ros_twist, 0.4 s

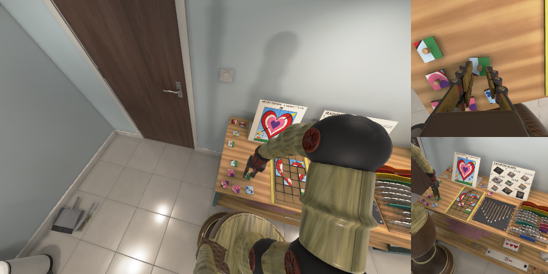R 426 66 42, -1 0 -100, -9 -100 1, 27. Base. Camera 43 219 905, 52 20 -83, 36 -93 0

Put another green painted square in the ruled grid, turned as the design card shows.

twist: {linear: {x: -0.003, y: 0.001, z: -0.015}, angular: {x: 0.00, y: 0.00, z: 0.00}}
gripper: {position: 0.027}
cmd_vel: {linear: {x: 0.000, y: 0.000}, angular: {z: 0.000}}
